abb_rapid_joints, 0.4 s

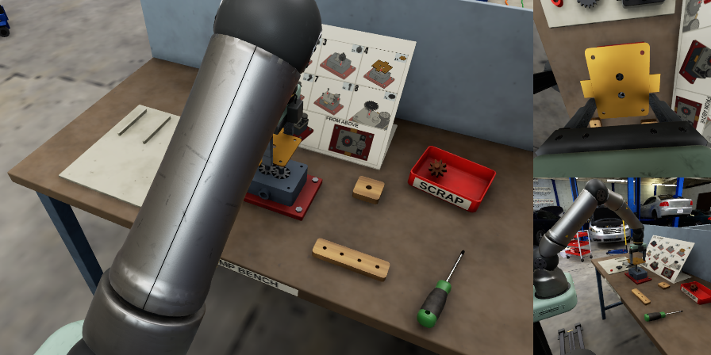R joints 15 40 31 93 -24 55 115, 595 67 145, 0 0 -100, 100 -1 0, 96. Torso joints 588. Camera -47 -217 741, 64 31 -70, 43 -90 -1
MoveAbsJ [14.7,39.8,31.1,92.5,-24.0,54.5,115.0], vmax, fine, tool0;
g_MoveTo 95.7;
Set_torso [588.1];

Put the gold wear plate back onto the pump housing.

MoveAbsJ [15.6,41.5,29.9,92.5,-24.5,52.7,113.4], vmax, fine, tool0;
g_MoveTo 85.7;
